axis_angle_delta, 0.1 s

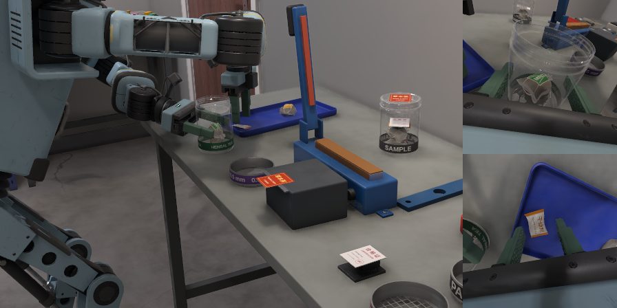R 510 -180 37, -1 0 -100, 86 50 -1, 50. L 389 -258 54, 53 -82 -21, -84 -54 1, 81. Base. Camera -311 -1431 527, 49 79 -37, 83 -55 -6

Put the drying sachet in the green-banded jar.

right position: 0.0 0.0 -1.6; rotation: 0.03 0.00 -1.00 1.8
left position: 0.0 0.0 -0.2; rotation: 0.84 -0.54 0.04 0.3; gripper: 7.5
base: 0.0 0.0 0.0
